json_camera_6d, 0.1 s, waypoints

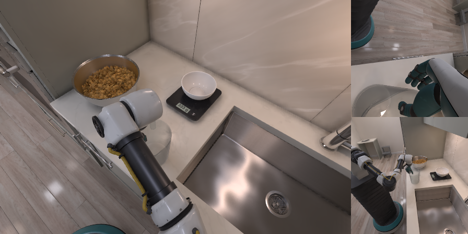R -127 77 588, 22 33 92, -97 17 17, 38, tips 15 20 124, 21 73 125, 4 74 125, -12 74 122, -28 75 109. Camera 1550, 4 -58 -81
{"arm": {"position": [-0.127, 0.077, 0.588], "rotation": [0.101, 0.928, -0.358, -0.970, 0.171, 0.172], "gripper": 0.038, "thumb": [0.015, 0.020, 0.124], "index": [0.021, 0.073, 0.125], "middle": [0.004, 0.074, 0.125], "ring": [-0.012, 0.074, 0.122], "little": [-0.028, 0.075, 0.109]}}

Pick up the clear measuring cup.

{"arm": {"position": [-0.127, 0.077, 0.587], "rotation": [0.101, 0.928, -0.358, -0.970, 0.171, 0.172], "gripper": 0.028, "thumb": [0.015, 0.025, 0.124], "index": [0.021, 0.065, 0.125], "middle": [0.004, 0.068, 0.125], "ring": [-0.012, 0.066, 0.122], "little": [-0.028, 0.067, 0.109]}}
